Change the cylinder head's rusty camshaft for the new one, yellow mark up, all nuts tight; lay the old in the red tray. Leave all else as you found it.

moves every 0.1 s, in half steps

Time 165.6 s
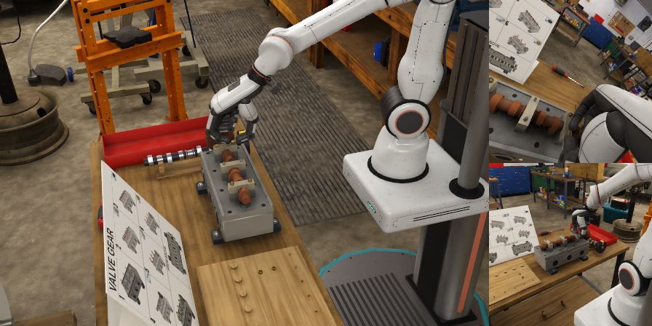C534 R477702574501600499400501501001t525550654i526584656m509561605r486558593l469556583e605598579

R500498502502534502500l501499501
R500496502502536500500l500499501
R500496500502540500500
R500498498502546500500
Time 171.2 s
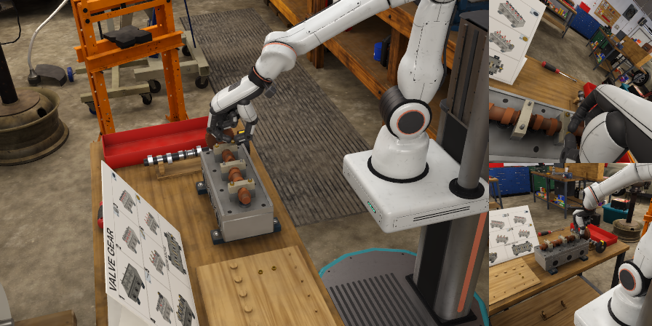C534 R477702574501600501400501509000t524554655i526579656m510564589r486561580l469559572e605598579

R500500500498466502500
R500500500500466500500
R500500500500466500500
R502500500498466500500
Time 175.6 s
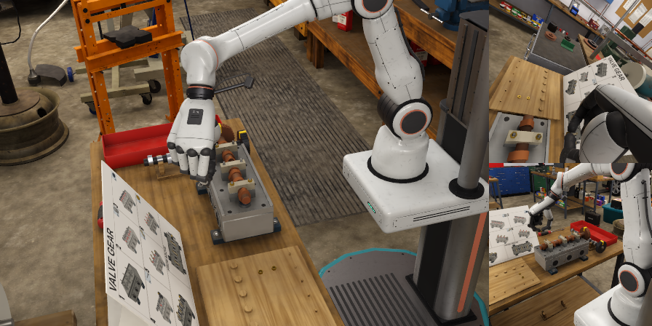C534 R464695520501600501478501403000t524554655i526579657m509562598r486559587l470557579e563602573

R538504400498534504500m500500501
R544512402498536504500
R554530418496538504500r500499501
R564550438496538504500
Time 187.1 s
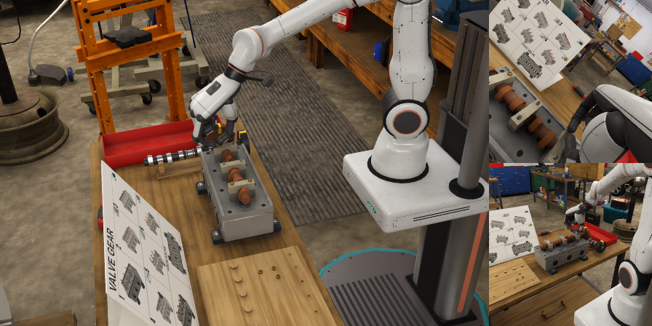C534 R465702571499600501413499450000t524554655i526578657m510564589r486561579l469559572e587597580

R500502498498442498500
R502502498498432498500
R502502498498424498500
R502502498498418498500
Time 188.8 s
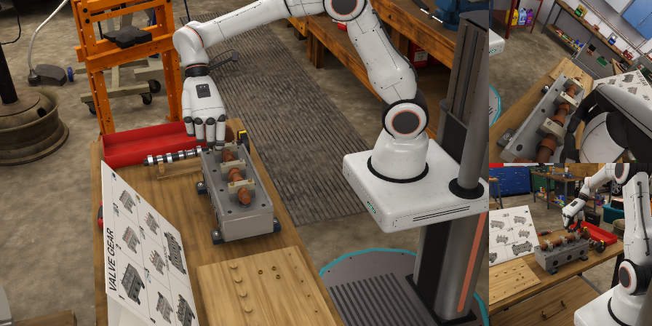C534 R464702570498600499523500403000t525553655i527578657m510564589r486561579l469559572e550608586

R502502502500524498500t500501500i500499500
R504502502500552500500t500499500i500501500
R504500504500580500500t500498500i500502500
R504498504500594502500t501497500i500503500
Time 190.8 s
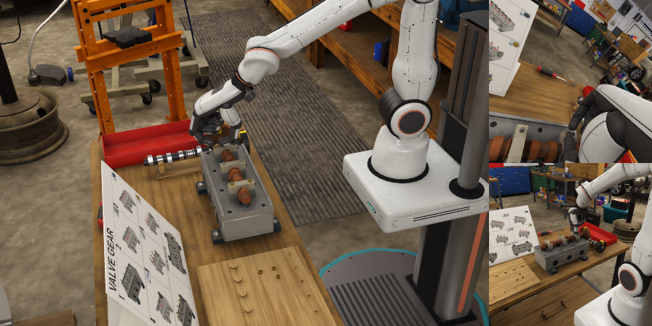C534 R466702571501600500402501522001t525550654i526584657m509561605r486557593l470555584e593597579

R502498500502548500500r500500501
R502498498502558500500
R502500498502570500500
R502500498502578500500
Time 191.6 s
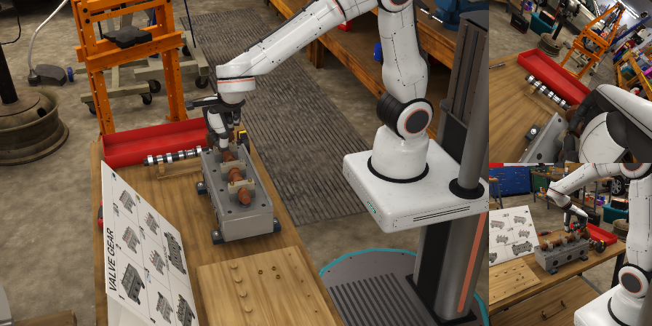C534 R467702571499600499475501597001t525550654i526584657m509561605r486557594l470555584e571600571

R500502498500596496500
R500502498500600496500
R500502498500602498500
R500500498500604498500
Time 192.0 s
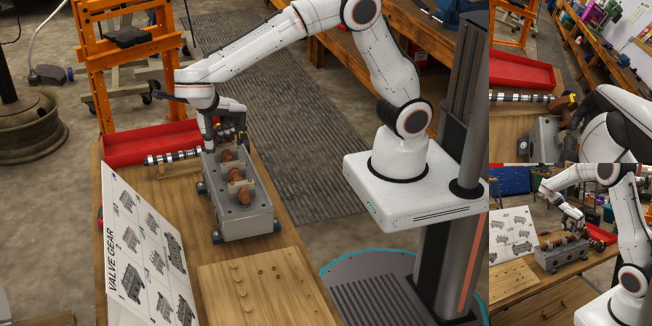C534 R467702569499600500548501588001t525550654i526584657m509561605r486557594l470555584e551608566

R498500502498606498500
R498500502498606498500
R500500502498606498500
R500500500496604500500
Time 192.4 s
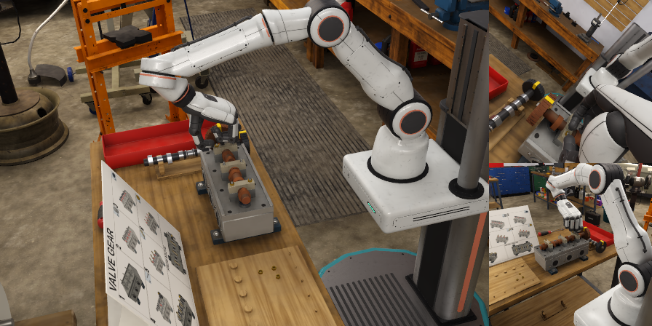C534 R466702569500600500597500526001t525550654i526584657m509561605r486557594l470555584e536618570

R498500502496598500500
R500500504498594500500
R500500504498592500500
R500498502496574502500
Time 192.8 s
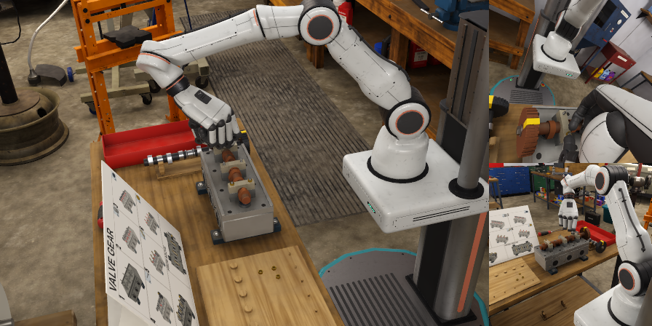C534 R465702569500600501590500456001t525550654i526584656m509561605r486557594l470555584e534619579

R502496502496538502500
hold
R502496500498502502500
hold
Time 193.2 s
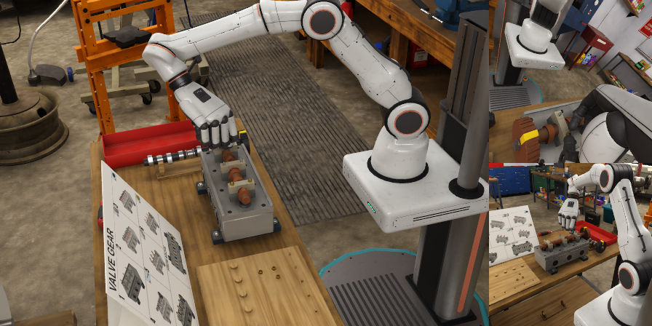C534 R465702569500600500581500441001t525550654i526584656m509561605r486557594l470555584e536617581

hold
R502500500500496502500t500504500i500495500
R502500500500494502500
R502498500500488500500t500504500
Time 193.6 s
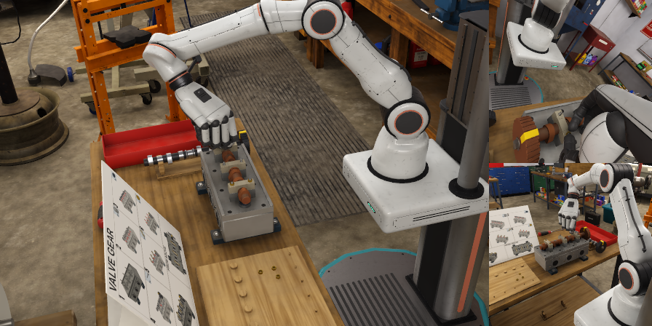C534 R465702569499600499582500443000t525553654i526581657m509561605r486557594l470555584e536617581

R502498500500480500500t500503500i501495500
R502498500500468500500t500498500i501495500
R504498500500456500500t500499500i500499500
R504500500502436500500t500503498i500497497m500500499r500500498l500500499
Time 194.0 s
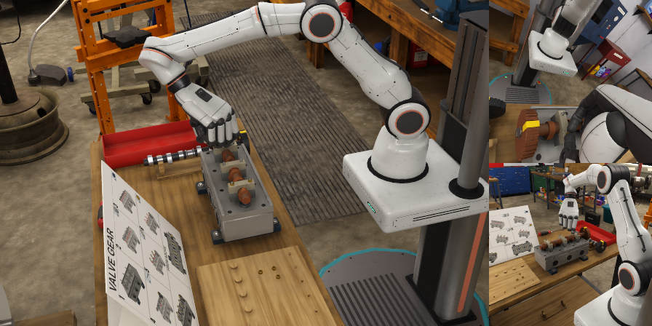C534 R465702569499600498593501464000t525553654i526578657m509561605r486557594l470555584e535619578

R504500500502418500500m500500497r500500496l500501497
R504500500502404498500i500496498m500500496r500500496
R504500500502400498500t501505498i501496498m500500496r500500496l501501497
R504500500504398500500t501505498i501495498m500500496r500501496l500501497
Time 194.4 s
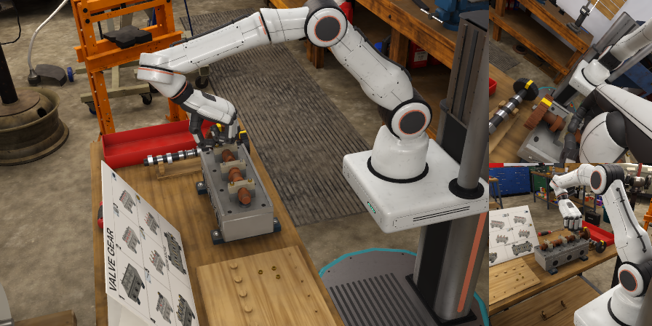C534 R466702569499600497595502531000t524553654i526578656m509562601r486557590l470556581e537617571

R504500500504398500500t501506498m500500496l500501497
R502500500504396500500i501494498m500500496r500501497l500501497
R502500502502396500500t501507497i501493497m500501496r499501497l501500497
R502502502502400500500
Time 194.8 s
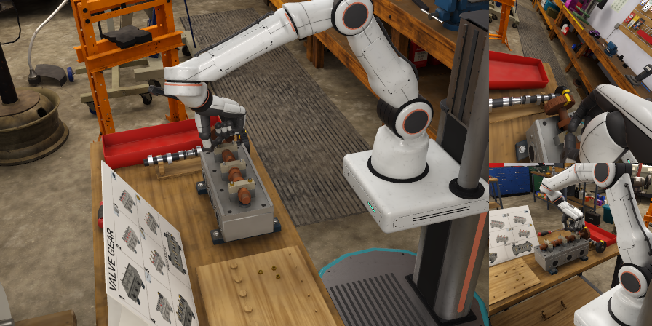C534 R467702570500600498545502589000t524554654i526579656m509562596r486558586l470558577e551608567

R502502502502402500500t501507496i501492496m500501497r499501497l500500498
R502502502502406500500
R502500502500408502500t502509496i502491496m500500497r500501497l500501498
R500500502500410502500
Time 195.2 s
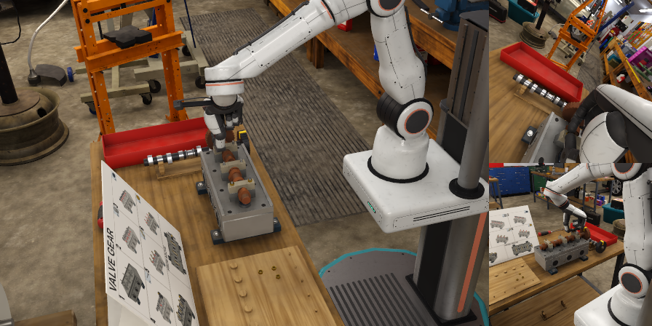C534 R467702571501600499474501597000t524554654i526579656m509563593r485559583l469558575e570600571

R500500500500414502500t502510495i502490495m500501497r500502497l501501498
R498500500500418502500
R498500502500418502500
R498498500500426502500
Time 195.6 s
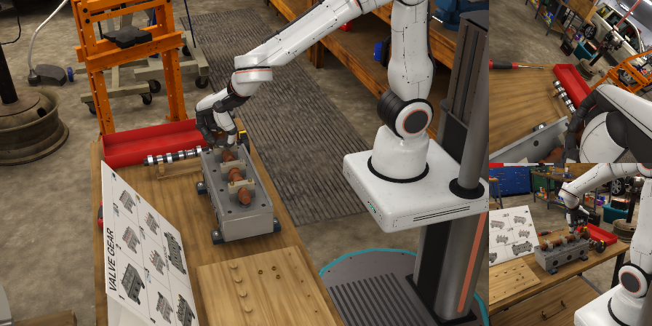C534 R466702571502600500421501562000t524554654i526578656m509564590r486561580l469559573e586597577

R498500500498436502500m500500499r500501499l500500499
R498500500498446502500
R500500500498454502500
R500500500498458502500
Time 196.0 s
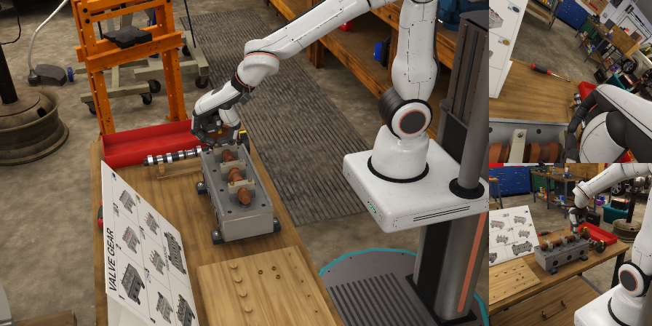C534 R466702572501600500403501523000t524554654i526579656m509564589r486561580l469559572e593597579

R500500498500462502500
R500500498500466502500
R500500498500466500500
R500500498498468500500
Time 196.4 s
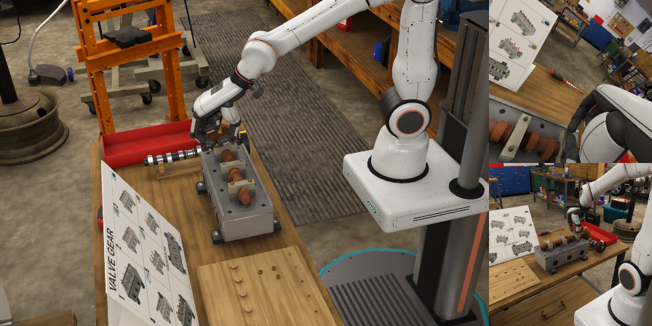C534 R465702571500600501400500495000t523554654i526578656m509564589r486561580l469559572e593597579

R500500498498466500500
R500500498500464500500
R500500498500462500500
R500500498498458500500
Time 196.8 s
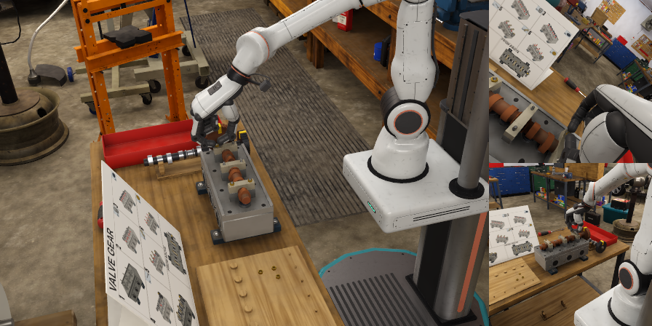C534 R465702571500600501405500468000t524554654i526578656m509564589r486561580l469559572e589597579

R500500498498452500500
R500500498498446500500
R500500498498440500500
R502502498500432500500
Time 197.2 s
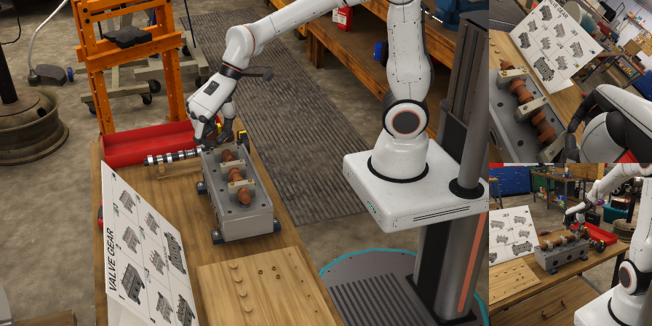C534 R465702571499600500426499433000t524553654i526578656m509564589r486561580l469559572e580598581

R502502498500422498500t503511495
R502502498500416498500
R502502498500414498500
R502502498500410496500
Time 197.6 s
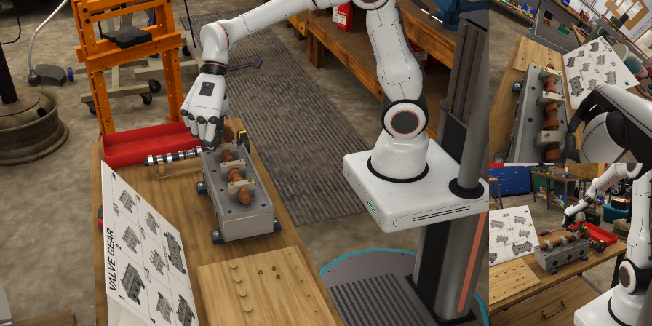C534 R464702570497600500480500402000t524554655i526578656m509564589r486561580l469559572e563602585

R502502498500412496500
R502502498500444496500
R502502500500480496500
hold
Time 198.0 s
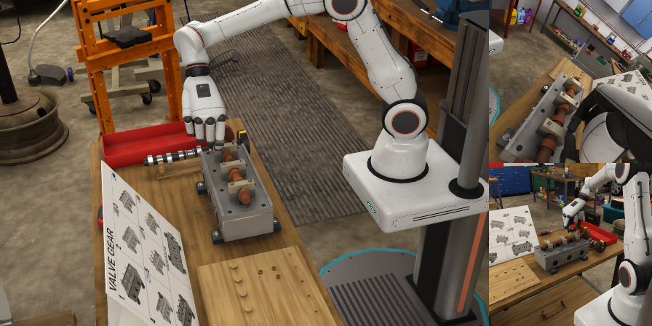C534 R464702570498600499522499403000t524553655i526578656m509564589r486561580l469559572e551608586

R504502500502500498500
Rt502509496i501493497
R504502500502508498500t501504498i501497499
R504502502502520498500t500499500i500501500
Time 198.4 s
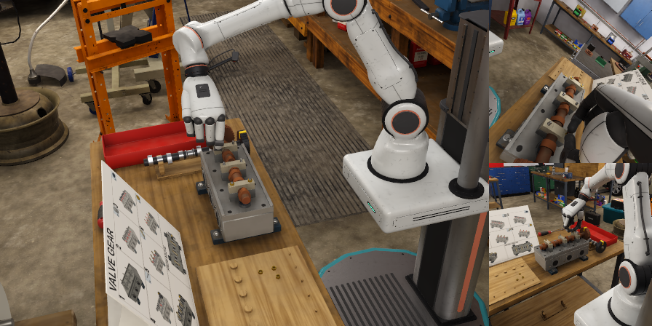C534 R464702570499600499522499402000t524553655i526578656m509564589r486561580l469559572e550608586

R504502502502550500500i500502500
R504502504502580500500t500498500i499503500
R504498506502594502500t500497500i499503500
R504498506502592504500t500496500i499503500
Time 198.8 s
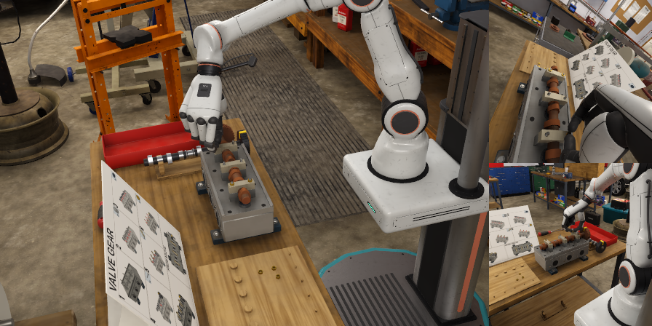C534 R464702570501600500470500405000t524551655i526580656m509564589r486561580l469559572e564602585

R504496504502586504500i500502500
R504496504502582504500t501500500i500502500m500498507r500497504l501498505
R504496502502572504500t500501500m500499508r500498504l500498504
R504496502502562504500m500500508r500497509l501497508
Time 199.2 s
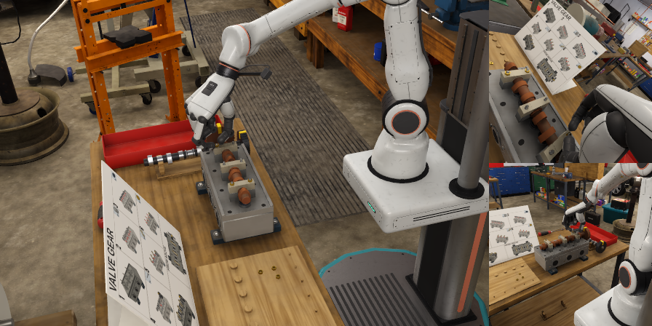C534 R465702571501600500425501434002t524549655i526583656m509562593r486560582l469558575e581598581

R504498502502554504500m500500508r500499505l501499506
R504498502504548504500m499499507
R502498502504544504500r500500503l501500502
R500496502502540502500m500500503l500500503
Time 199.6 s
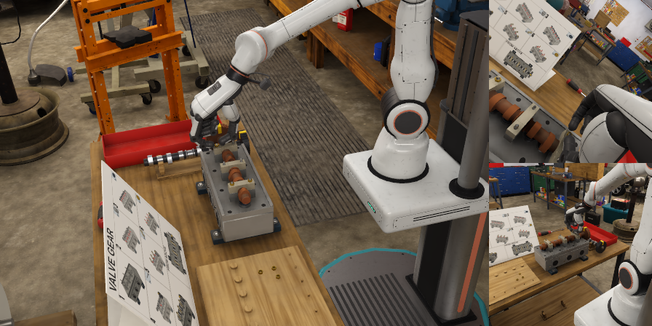C534 R465702571501600500405501468001t524550655i526584657m509562603r486558588l470556581e590597579

R502498502502538502500r500500503
R502498502504536502500r500500503l500500502
R502496500502534502500m500500501
R500496500502534502500r500499502
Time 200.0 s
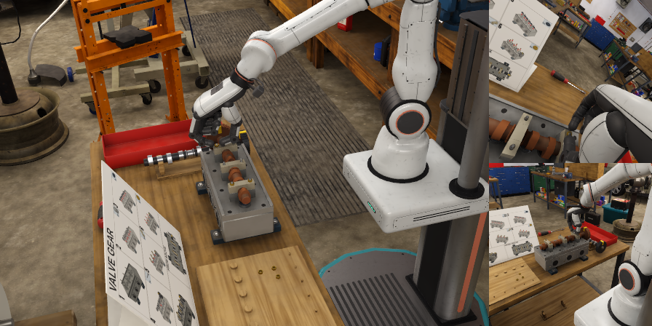C534 R466702571501600499400501500001t524550655i526584657m509562605r486558593l469556584e593597579

R500498502502536502500
R500498500502538500500
R500496500502542500500
R500496500502546500500
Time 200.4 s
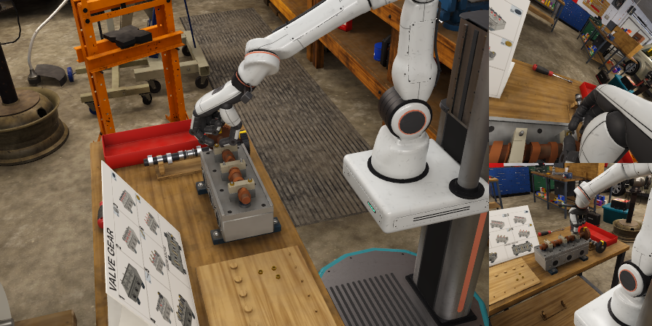C534 R466702571501600499404501529001t524550655i526584657m509561605r486557594l469556584e593597579

R500498500502558500500
R502498498504570500500
R502498498504578502500
R502500496502582500500
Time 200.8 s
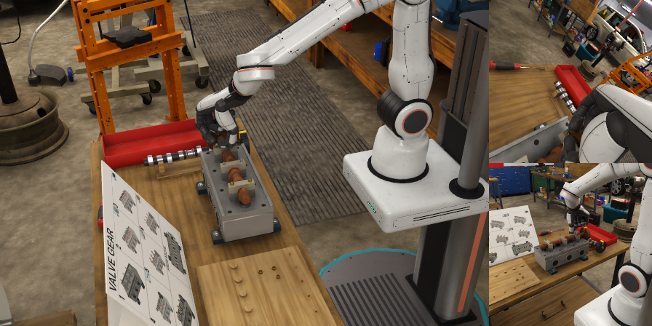C534 R467702571500600499431501572001t524550655i526584657m509561605r486557594l469556584e585597577

R500500496502586498500
R498500496502588498500
R500500498502590498500
R500500498502596498500
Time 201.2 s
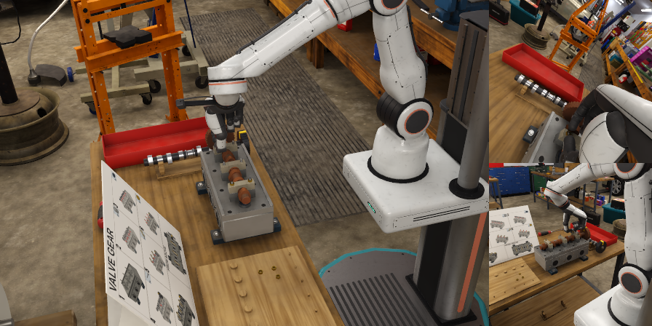C534 R467702570500600499491501600001t524550655i526584657m509561605r486557594l469556584e567601570

R498500498502598498500
R496502500500600498500
R496502502500604498500
R498500502500608498500
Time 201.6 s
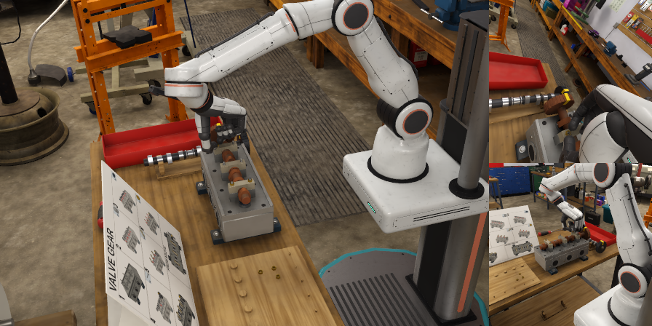C534 R467702569499600499563501578001t524550655i526584657m509561605r486557594l469556584e546611566

R498498502498606498500
R498498504498604500500
R498500504500602500500
R498500504500598500500
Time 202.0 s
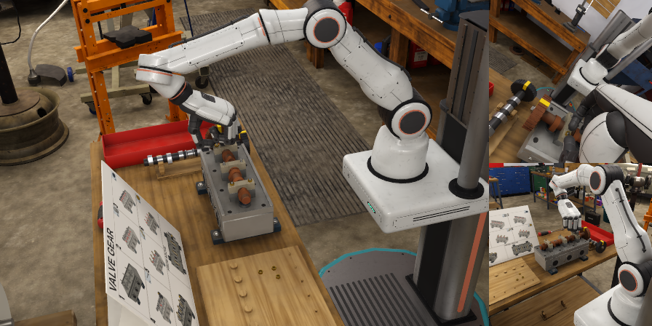C534 R466702569500600500599500510001t524550655i526584657m509561605r486557594l469556584e534619572

R498498504498598500500
R500498506498592502500
R500498506498578502500
R502498504498542502500
